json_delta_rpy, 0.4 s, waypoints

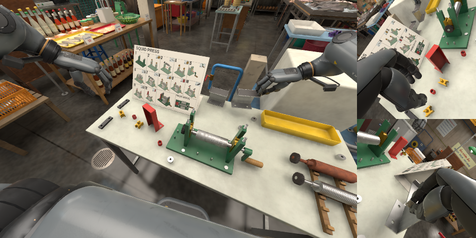R 650 -239 965, 10 32 -94, -10 95 31, 0, tips 16 40 122, 24 53 124, 6 53 124, -13 42 57. L 404 390 1039, -1 0 -100, -64 77 0, 32, tips 16 -22 123, 26 -71 125, 6 -71 125, -15 -71 121. Base. Head 14 50. Camera 128 20 1308, 62 16 -77, 25 -97 0

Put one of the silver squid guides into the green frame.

{"right": {"position": {"x": -2.6, "y": -2.6, "z": 2.3}, "rotation": {"roll": 0.2, "pitch": -0.2, "yaw": 0.0}, "thumb": {"thumb_x": 6.5, "thumb_y": 37.0, "thumb_z": -22.2}, "index": {"index_x": -2.0, "index_y": -21.9, "index_z": -11.1}, "middle": {"middle_x": 0.0, "middle_y": -20.0, "middle_z": -13.1}, "ring": {"ring_x": 0.2, "ring_y": -0.8, "ring_z": 0.4}}, "left": {"position": {"x": -2.6, "y": -1.5, "z": 1.8}, "rotation": {"roll": 0.0, "pitch": -0.2, "yaw": 0.0}, "thumb": {"thumb_x": 0.0, "thumb_y": -0.1, "thumb_z": 0.0}, "index": {"index_x": 0.4, "index_y": -0.6, "index_z": 0.0}, "middle": {"middle_x": 0.0, "middle_y": -0.1, "middle_z": 0.0}, "ring": {"ring_x": -0.1, "ring_y": 0.0, "ring_z": 0.0}}, "base": {"forward": -77.8, "left": 4.5, "turn_left": -6.7}}
